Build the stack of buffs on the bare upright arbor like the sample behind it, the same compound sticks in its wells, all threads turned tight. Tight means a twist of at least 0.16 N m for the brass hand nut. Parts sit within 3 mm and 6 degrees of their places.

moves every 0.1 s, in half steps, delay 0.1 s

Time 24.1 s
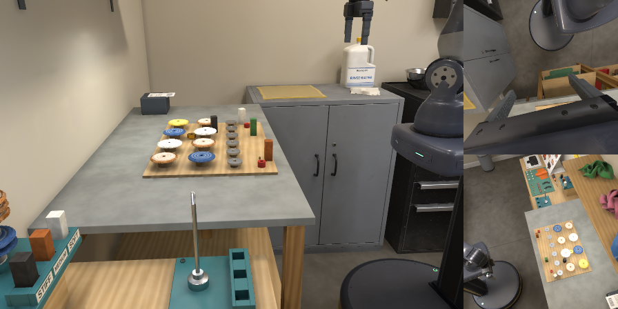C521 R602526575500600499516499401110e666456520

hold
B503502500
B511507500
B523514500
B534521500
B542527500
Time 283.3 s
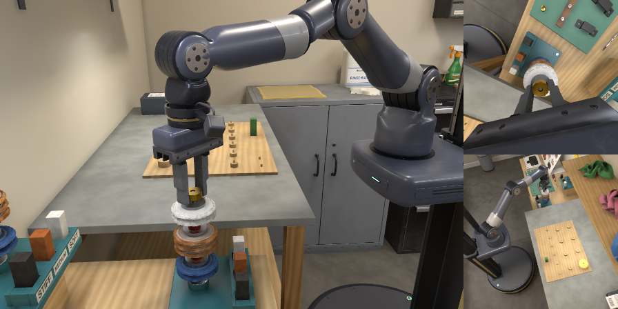C521 R482574388500600500421500439031e549501438

R504504502499614501500
R504502502499612499500
R504502502497612500500
R504502502499614501500
R504502502500608500500
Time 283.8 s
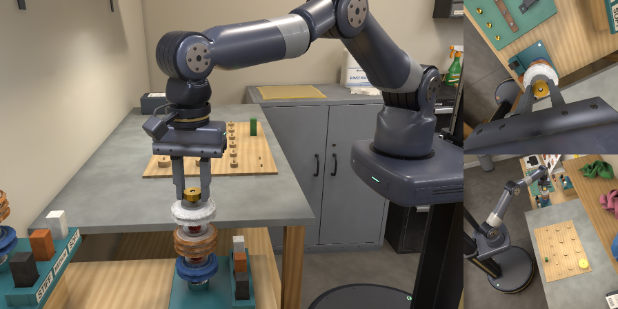C521 R482575388500600500407500537031e549501439

R504502502500568500500
R503502503500526500500
hold
hold
R503502503500500500510
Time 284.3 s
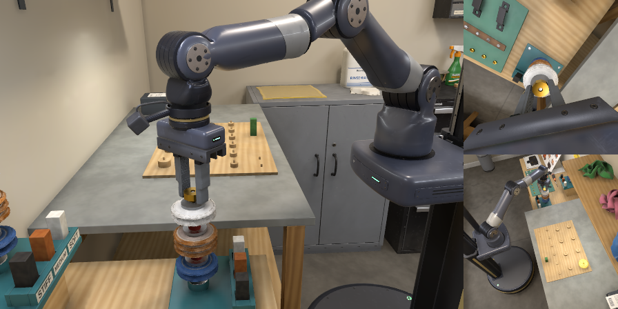C521 R482575388500600500422500563031e549501439

hold
hold
hold
R501498501500498500500
R501498501500484500500
R500498500500466500500
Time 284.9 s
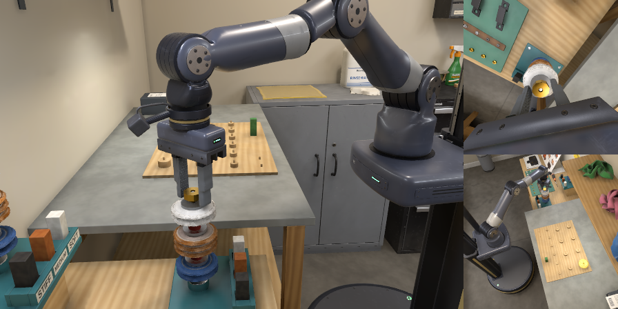C521 R482575388500600500421500562041e549501438

R501498501500436500500
R501498501500408500500
R501498501500394500500
R501498501500392500500
R503498503500392500500
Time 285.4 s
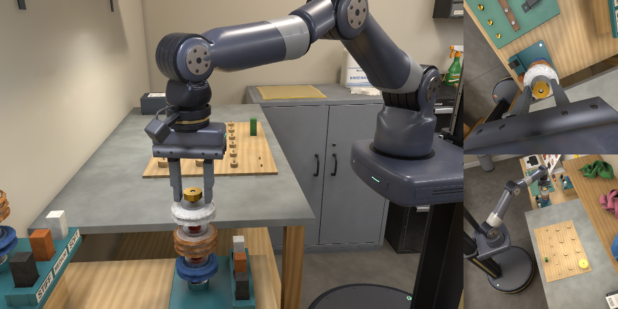C521 R482575387500600500400500492041e549501438

R501498504500392500500
R500498503500392500500
R501498501501392499500
R503498503501392499500
R503498503500390500500
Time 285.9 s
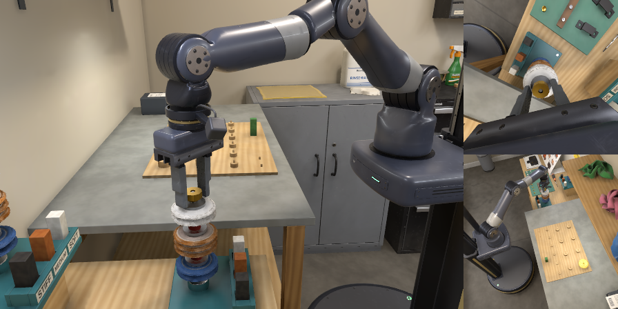C521 R482575387500600500453500412041e549502438

R503498503500390500500
R501496501500392500500
R501498501500392500500
R501498504500392500500
R503498503501392499500
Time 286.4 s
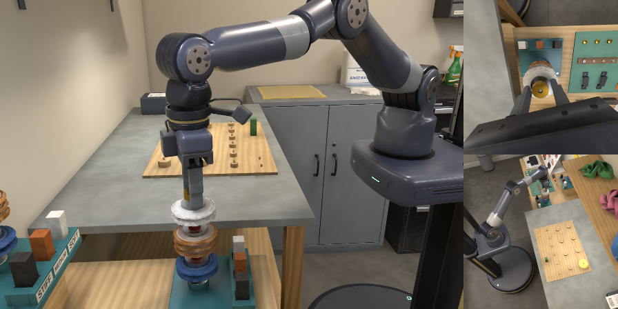C521 R482575388500600500550500413041e549501438

R501498501501392499500
R501498501500392500500
R503498503500392500500
R503498503500392500500
R501498501500392500500
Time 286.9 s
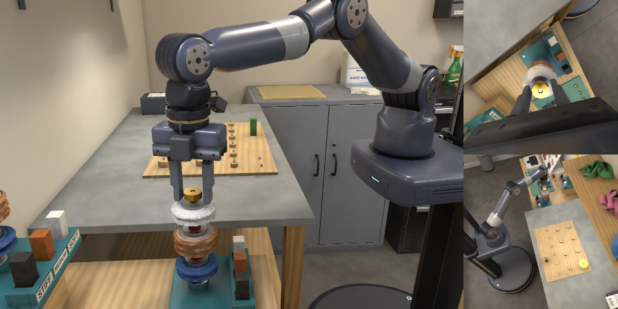C521 R482575388500600500600500496041e549501438

R500498503500392500500
R501498504500392500500
R503498503500394500500
R501498501500392500500
R501498501500390500500
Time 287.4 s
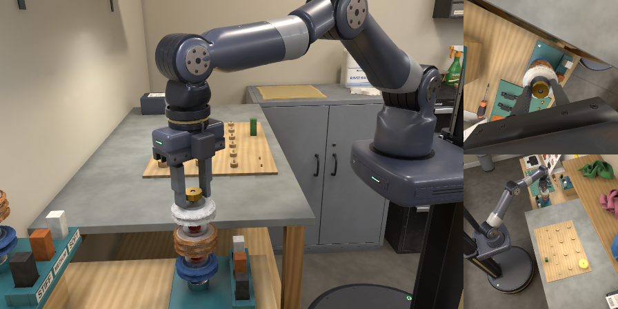C521 R482575388500600500557500582041e549501438

R503498503500400500500
R503496503500436500500
hold
hold
R503500503500500500481
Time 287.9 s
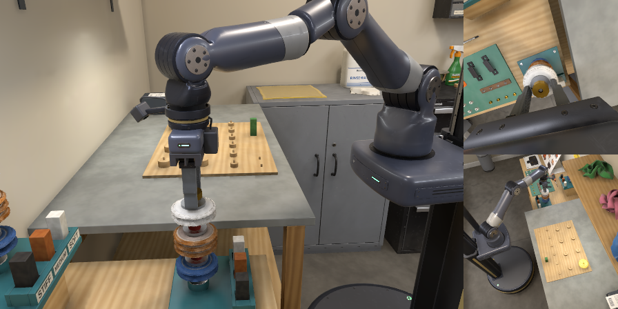C521 R482575388500600500502500600041e549501438

hold
R501498501
hold
R501496501499508501500
R501496501499548501500
